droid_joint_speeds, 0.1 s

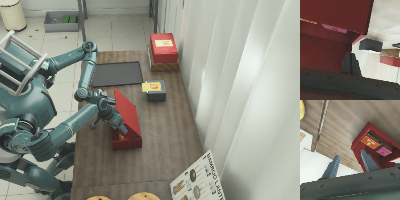R joints 138 38 -122 108 -73 66 11, 487 -149 222, 40 8 -91, -72 65 -25, 58. L joints 98 34 -108 135 -156 98 111, 470 119 123, 90 10 -43, -11 99 0, 2. Torso joints 244. Base. Camera 536 -1081 1341, 7 71 -71, 100 -6 3

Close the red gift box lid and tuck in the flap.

[-0.29, -0.61, 0.37, -1.30, 0.66, 1.02, -1.73, 0.47, 0.00, 0.00, 0.00, 0.00, 0.00, 0.00, 0.00, 1.00, 0.000, 0.000, 0.000, 0.00]
